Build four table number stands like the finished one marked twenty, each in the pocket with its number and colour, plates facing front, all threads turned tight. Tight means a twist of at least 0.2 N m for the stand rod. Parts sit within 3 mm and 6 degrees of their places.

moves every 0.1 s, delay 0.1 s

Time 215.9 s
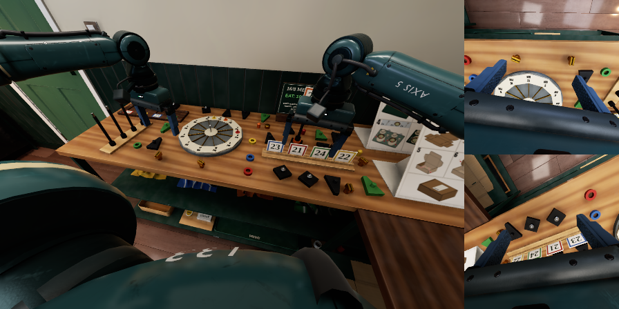C544 R549575329501600500410501544110e595535271 L442575356500600500410500543110e388519302 E525543

hold
E492500
E472499
E442497
E410496
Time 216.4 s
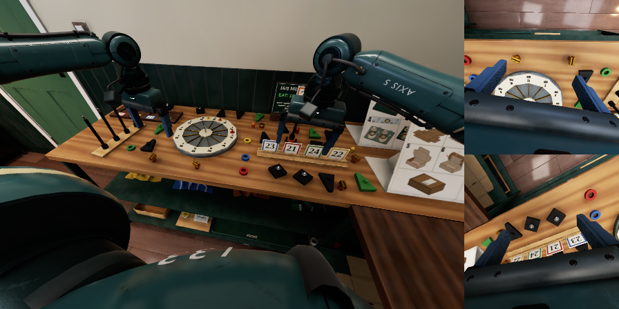C544 R543575332501600500407501538110e592535277 L434575352500600500407500538110e384519295 E522543

E381495
E360494
E348493
E346493
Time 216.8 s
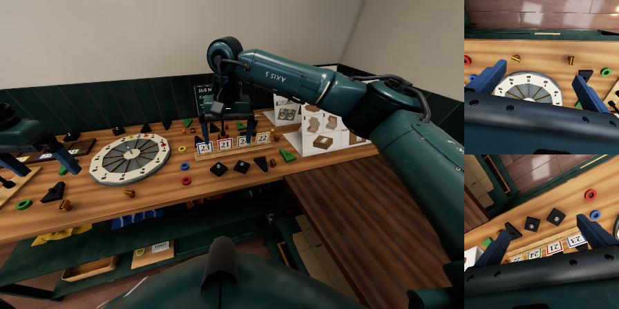C543 R486576341501600500401501487110e555536318 L381575305500600500401500487110e366520231 E492542

E355494
E374495
E401496
E434497
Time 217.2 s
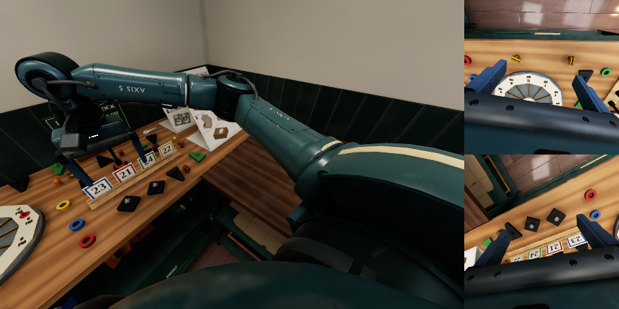C541 R423576313501600500426501432110e493536334 L358576223500600500427500432110e388520154 E457541

hold
hold
hold
hold
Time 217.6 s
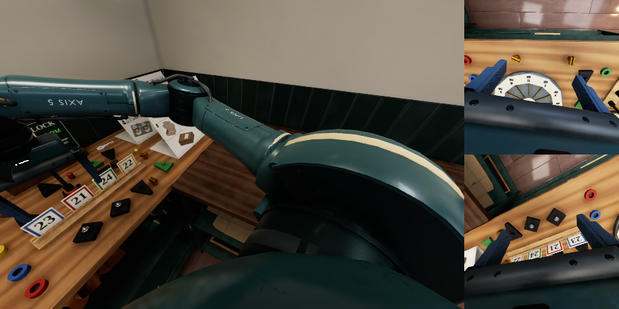C541 R409577300500600501439501421110e475536332 L361576200500600500439500421110e402521137 E447540

hold
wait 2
R497510507500504500474 L510500489500498500500
R494521514500508500500 L520500478500496500500
R492526517500511500500 L524500475500496500500
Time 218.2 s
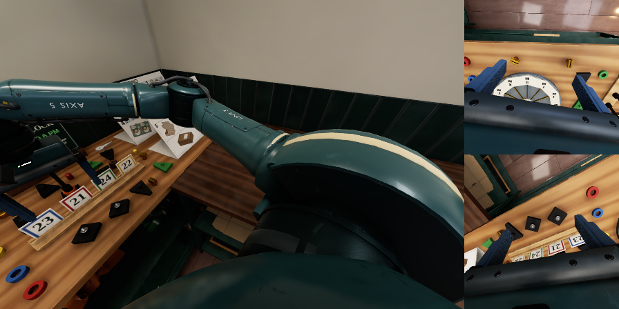C541 R408580301501600501436501423100e475537332 L364576196500600500441500419110e404523134 E447540

R492526518500511500500 L523500477500496500500
R492527519500511500500 L522500479500496500500e509563492
R491530521500512500500 L519500480499496500500e512535493
R490533523500514501500 L517501480499496499500e517512488
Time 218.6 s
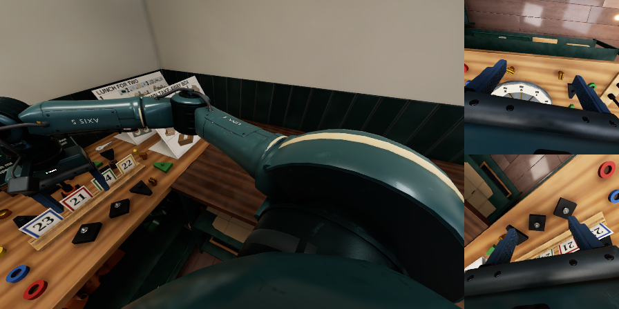C541 R405591310501600500424501435084e475543333 L374576186499600501446501416110e408551127 E447540

R490535524500515501500 L513500485499497499500e514502490
R489536525500515500500 Le507498494
R489535524500514500500
R492527518500510501500 L500500500
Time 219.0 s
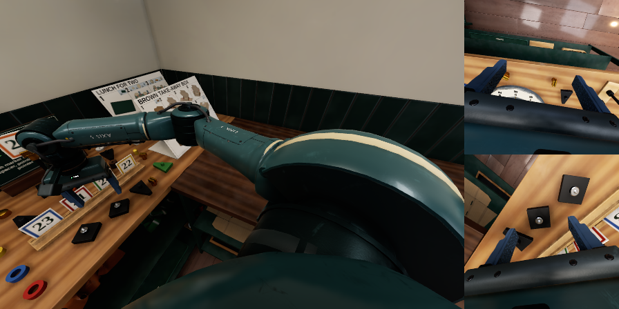C541 R400607320501600500411501454084e474550332 L378576181500600500449500414110e413553123 E447540

R495516511500507501500
R498506504
hold
R500500500
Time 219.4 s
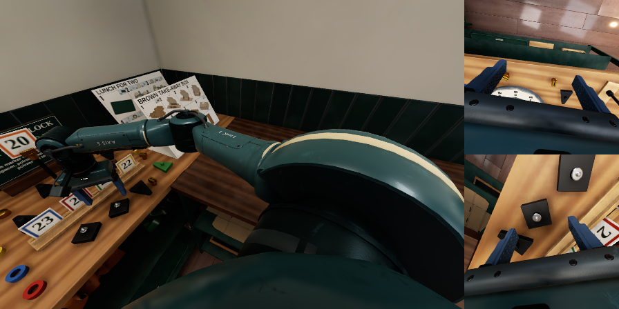C541 R399613324500600500408500462084e473553331 L378576181500600500449500414110e413553123 E447540

hold
R501504500500500500486
R505513501
R507521502500499500500
R505524501
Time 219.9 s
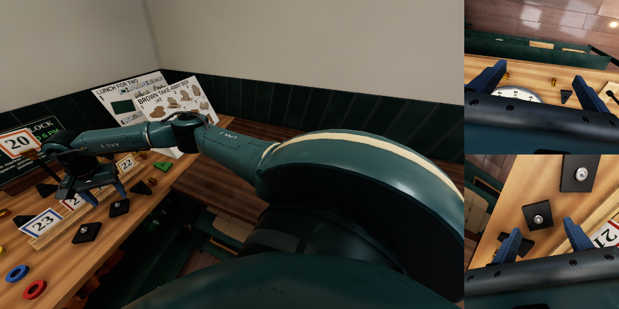C541 R400617325500600500408500461070e474555331 L378576181500600500449500414110e413553123 E447540

R503524500
R501521500
R500516500
hold
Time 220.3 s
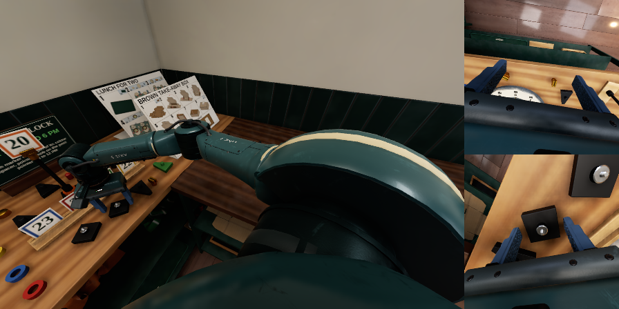C541 R401626325500600500408500461070e475560331 L378576181500600500449500414110e413553123 E447540

R500502500
hold
hold
R500500500500500500470
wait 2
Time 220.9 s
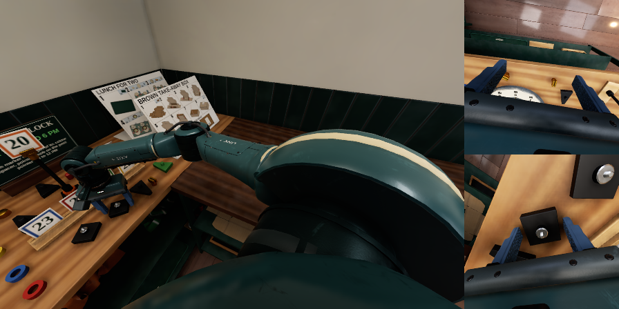C541 R401627325500600500408500461064e475561331 L378576181500600500449500414110e413553123 E447540

hold
hold
hold
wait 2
R500485500
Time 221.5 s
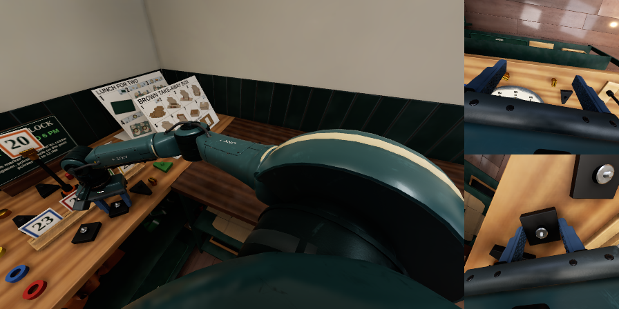C541 R401627325500600500408500461054e475561331 L378576181500600500449500414110e413553123 E447540

R502469501500501500500
R508455507500503500500
R517450514500506500500
R527456524500514500500
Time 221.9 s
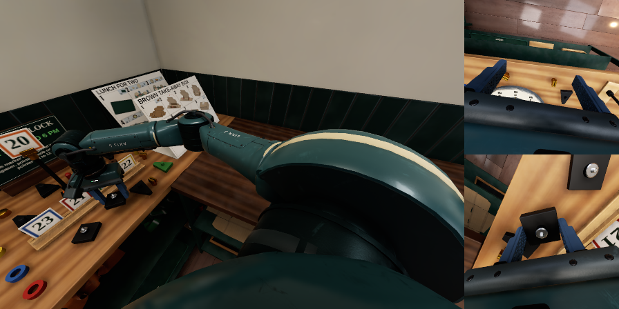C541 R404614327500600500407500464054e477555334 L378576181500600500449500414110e413553123 E447540

R536464530500521500500
R539469533500524500500
R540470533500525499500 L500500500
R539469533500525499500
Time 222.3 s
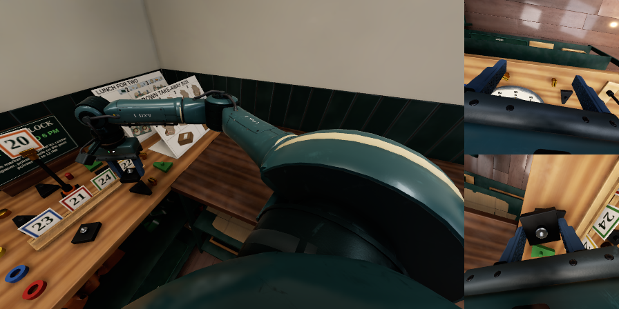C541 R419599339500600500400500494054e492548345 L378576181500600500449500414110e413553123 E447540

R540469534499525500500
R540469534499525500500
R539470532500524500500
R538470532500524500500
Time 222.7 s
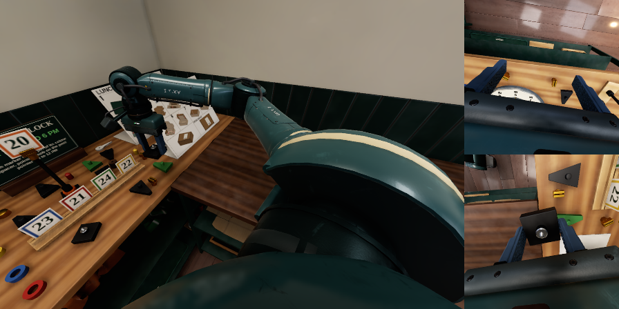C541 R437586354500600500405500532054e509543351 L378576181500600500449500414110e413553123 E447540

R535473529500522500500
R528479523500517500500
R518485515500511499500
R509492508500506499500
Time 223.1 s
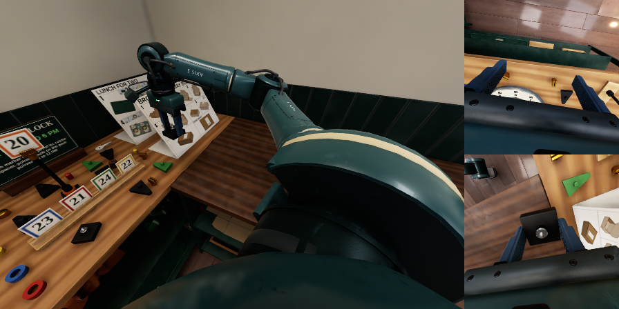C541 R450575365500600500418500558054e522539353 L378576181500600500449500414110e413553123 E447540

hold
hold
hold
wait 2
B501504504
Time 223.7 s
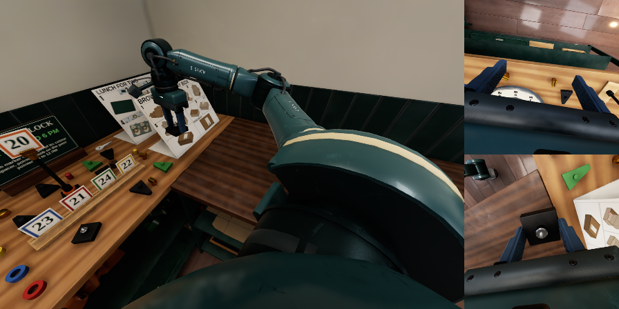C541 R452574367500600500421500561054e523539354 L378576181500600500449500414110e413553123 E447540

B501511512
B502519520
B503525526
B504529531
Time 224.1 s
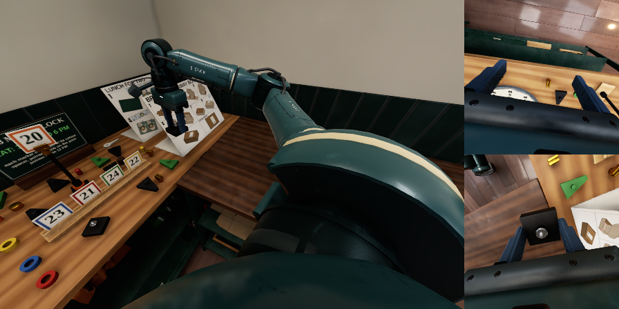C541 R452575366500600500420500561054e523539353 L378575181500600500449500414110e413553123 E447540

B504531534
B503532534
B503530533
B503526528
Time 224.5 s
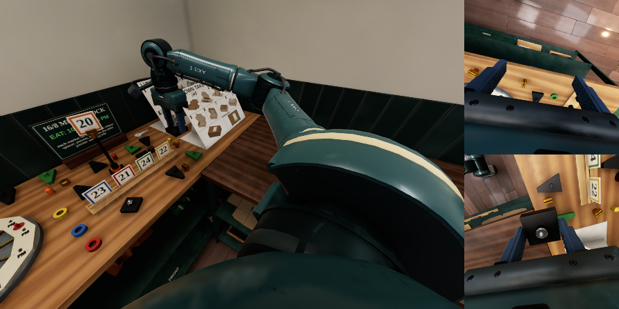C541 R452575366500600500420501561054e523539353 L378576181500600500449500414110e413553123 E447540

B502521523
B502515516
B501507508
B501504505
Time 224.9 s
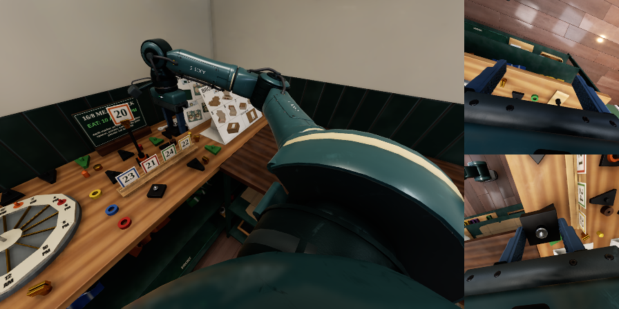C541 R452574367501600500420501561054e523539354 L378576181500600500449500414110e413553123 E447540

B503508509
B506516518
B508523526
B510529532
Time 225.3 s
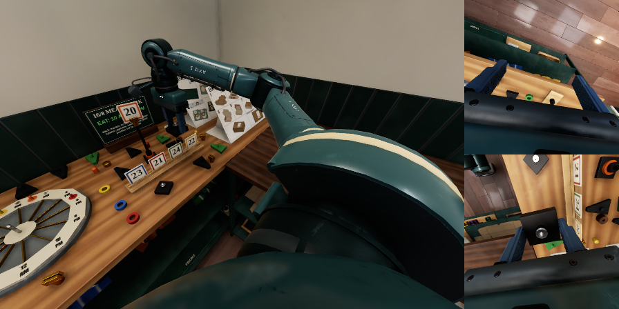C541 R452574367500600499421500561054e523539353 L378575181500600500449500414110e413553123 E447540

B511532534
B510532535
B510530534
B509526529
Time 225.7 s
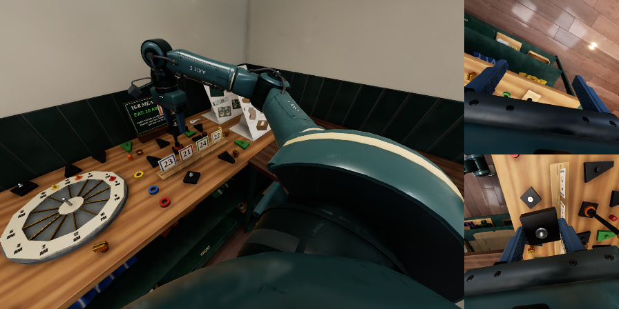C541 R452575366500600500420501561054e523539353 L378576181500600500449500414110e413553123 E447540

B507520523
B504514515
B502506507
B503504506
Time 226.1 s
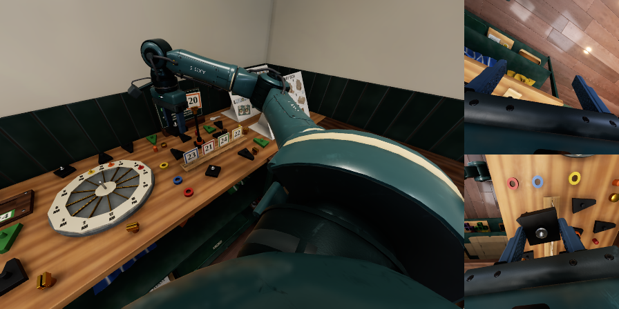C541 R452574367501600500420501561054e523539354 L378576181500600500449500414110e414553123 E447540

B506510513
B511519523
B515526531
B518530537
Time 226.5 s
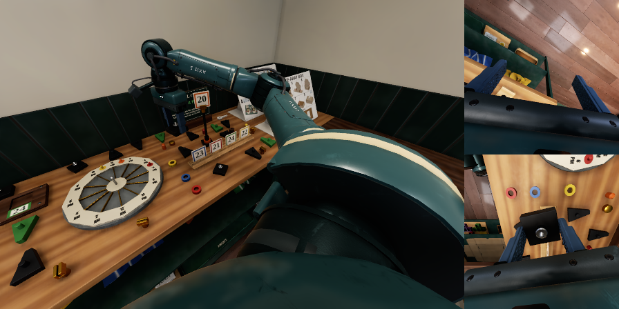C541 R452574367500600499421500561054e523539353 L378575181500600500449500414110e413553123 E447540

B519531539
B518531538
B516528534
B513522527
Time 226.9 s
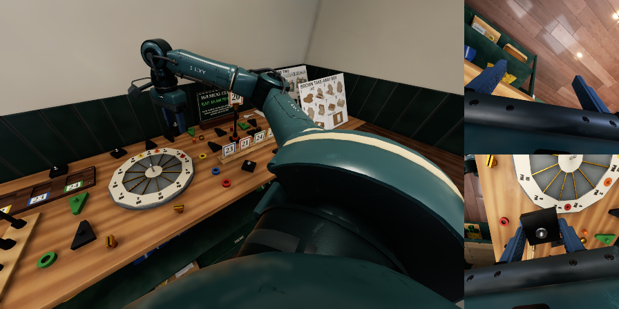C541 R452575366500600500420501561054e523539353 L378576181500600500449500414110e413553123 E447540

B508514518
B504506508
B504504507
B510510516
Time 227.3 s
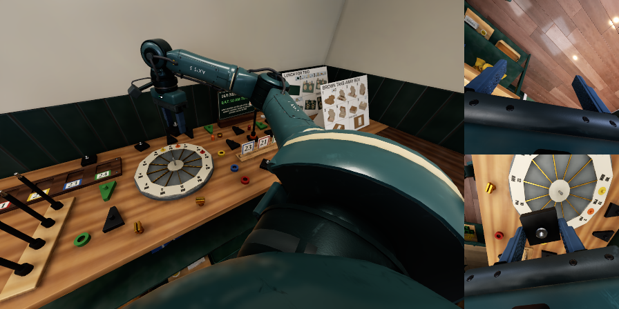C541 R452574367501600500420501561054e523539354 L378576181500600500449500414110e414553123 E447540

B518520529
B524527539
B528531544
B527530543
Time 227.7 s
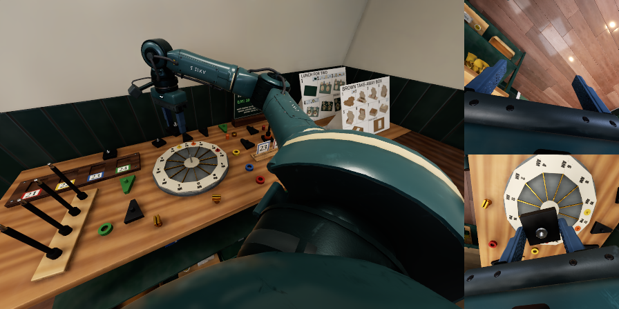C541 R452574366500600500420500561054e523539353 L378576181500600500449500414110e413553123 E447540

B524527538
B519521530
B512512519
B505505509
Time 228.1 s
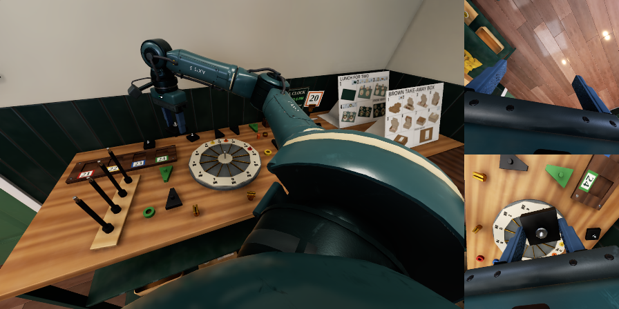C541 R452574367501600500420501561054e523539354 L378576181500600500449500414110e414553123 E447540

B509506513
B521514528
B534523544
B540529553
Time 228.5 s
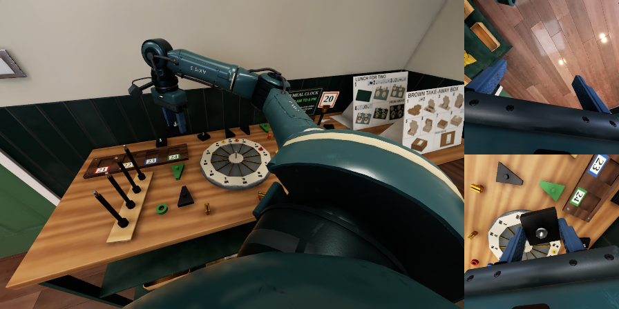C541 R452574367499600500421500561054e522539353 L377575181499600500449500414110e412553123 E447540

B540528553
B533523544
B522515529
B510507514
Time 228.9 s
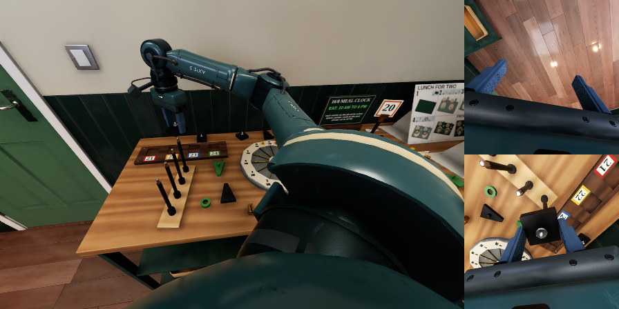C541 R452574366501600500420501561054e523539354 L378576181500600500449500414110e414553123 E447540

B510504513
B521509526
B536516542
B545520552
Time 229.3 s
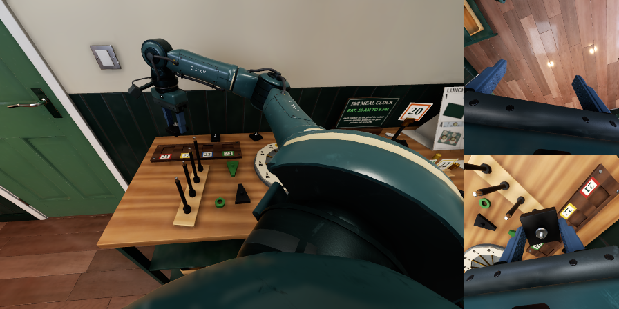C541 R451574367499600500421500561054e522539354 L377575181499600500449500414110e412553123 E447540

B545520552
B539517545
B526511531
B511505513
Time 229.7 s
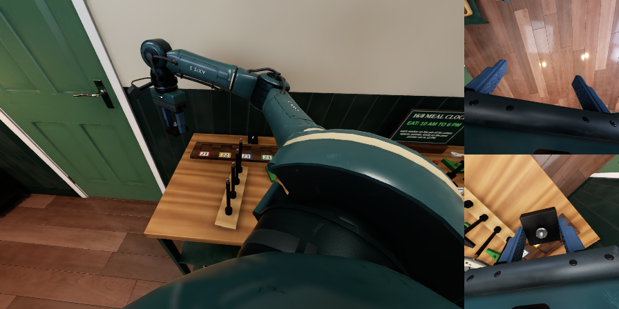C541 R452575366501600500420501561054e523539353 L378576181500600500449500414110e414553123 E447540

hold
L503498499500500501500
hold
L499501500
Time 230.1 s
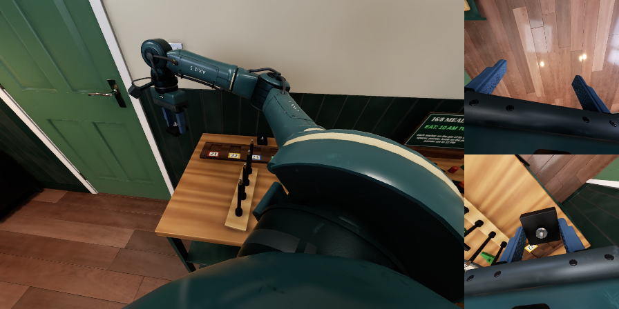C541 R452574367500600500421500561054e523539354 L378575181500600500449500414110e413553123 E447540

hold
hold
R510507508500506500500
R520517517500512500500
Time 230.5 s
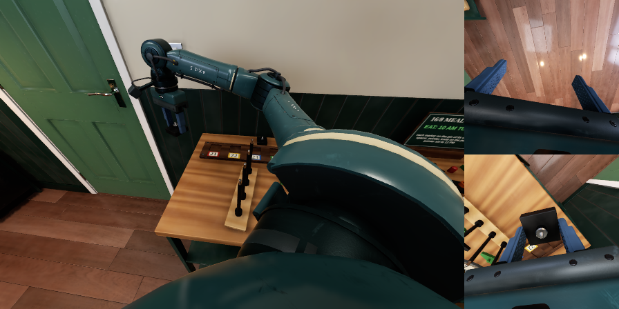C541 R452574367500600500420500561054e523539354 L378576181500600500449500414110e413553123 E447540

R530527525500518500500
R536531529500522500500
R539533531500523500500
R539533532500523500500
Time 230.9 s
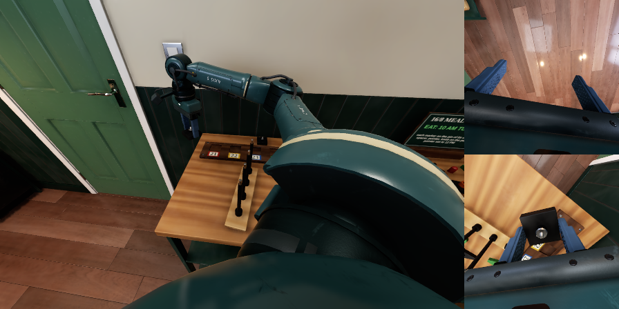C541 R464585376500600500438500578054e534543354 L378576181500600500449500414110e413553123 E447540

R538533532500523500500
R538534531500524500500
R538533531500523500500
R537532531501523500500
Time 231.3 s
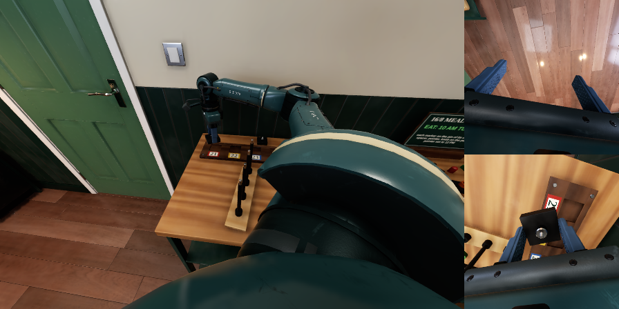C541 R481601390500600499470501595054e546547352 L378576181500600500449500414110e413553123 E447540

R537532531501523500500
R534530528500521500500
R527523522500516500500
R518515515500511500500
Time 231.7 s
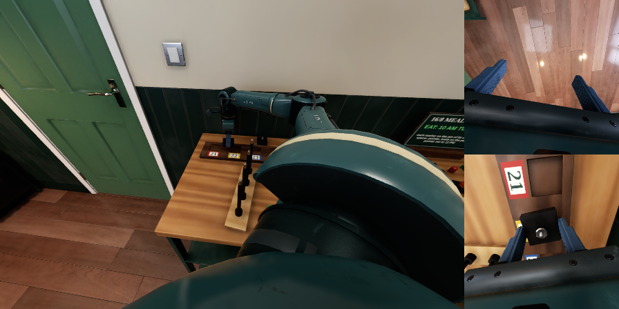C541 R497615403500600500503500600054e550551350 L378576181500600500449500414110e413553123 E447540

R508506507
R502500502501501500500
hold
hold
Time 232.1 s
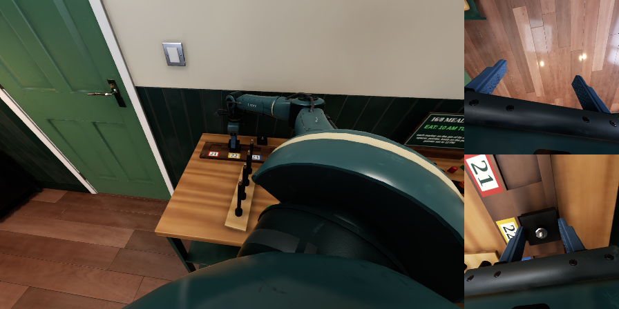C541 R502620407500600500513500599054e550552350 L378576181500600500449500414110e413553123 E447540

R502502494
R505505489
R505506491
R503506496
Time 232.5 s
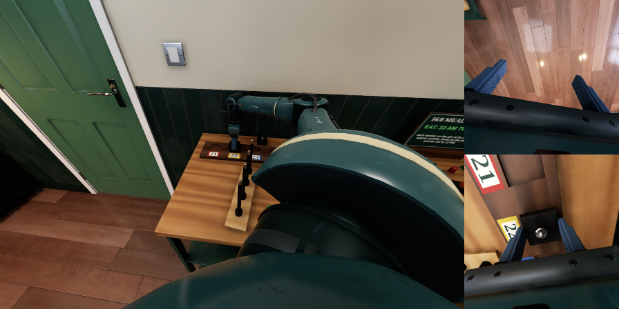C541 R503621405500600501513499599054e553552349 L378576181500600500449500414110e413553123 E447540

R500508498
R500507499
R500504500
hold
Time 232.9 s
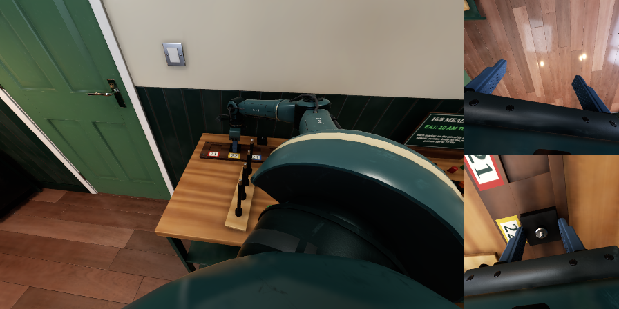C541 R504625404500600501513499599054e553552349 L378576181500600500449500414110e413553123 E447540

hold
R500500500500500500516
hold
hold
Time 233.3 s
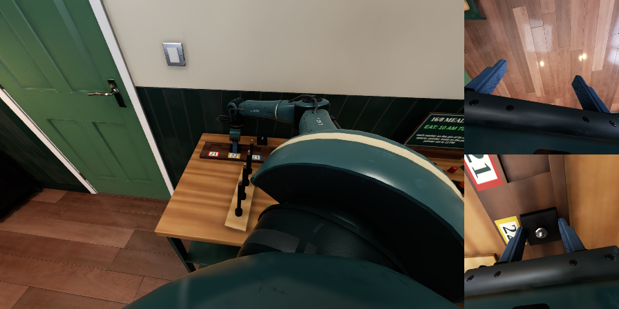C541 R504625404500600501513499599055e553552349 L378576181500600500449500414110e413553123 E447540

hold
hold
R500499500
R501497500
R508488500500502500500
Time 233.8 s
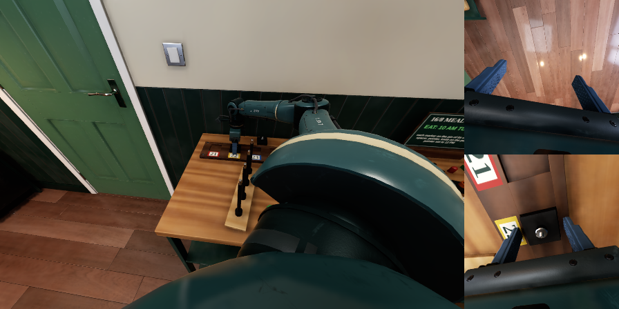C541 R504625404500600500513500599070e553552349 L378576181500600500449500414110e413553123 E447540

R516479499500506499500
R524482497499518498500
R529491495498531497500
R531496492498538497500
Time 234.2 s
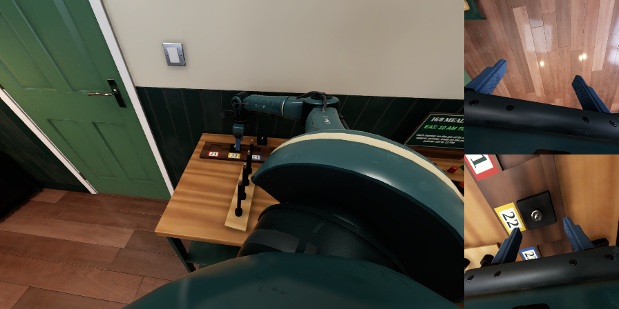C541 R510619403501600500526499597070e558550348 L378576181500600500449500414110e413553123 E447540

R531496490497539497500
R529496488496538497500
R528496486496538497500
R528496484496538498500
